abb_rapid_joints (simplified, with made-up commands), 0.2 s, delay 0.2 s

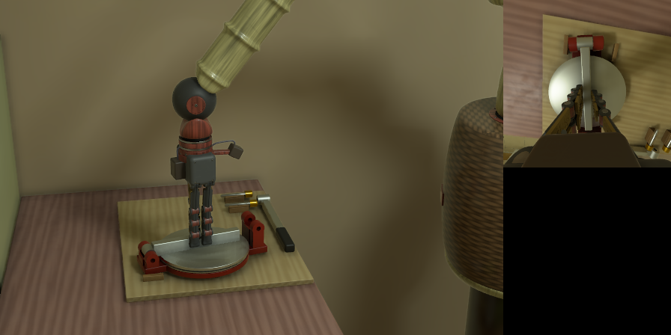R joints -20 49 24 69 0 38 -14, 683 233 71, 0 -1 -100, 56 -83 0, 17. Torso joints 406. Camera 308 1539 734, 19 -91 -36, -98 -20 0
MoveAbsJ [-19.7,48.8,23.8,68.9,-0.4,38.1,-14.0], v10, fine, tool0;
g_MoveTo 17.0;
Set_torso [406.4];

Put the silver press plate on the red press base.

MoveAbsJ [-19.7,49.3,23.8,68.6,-0.5,38.0,-13.9], v20, fine, tool0;
g_MoveTo 32.2;
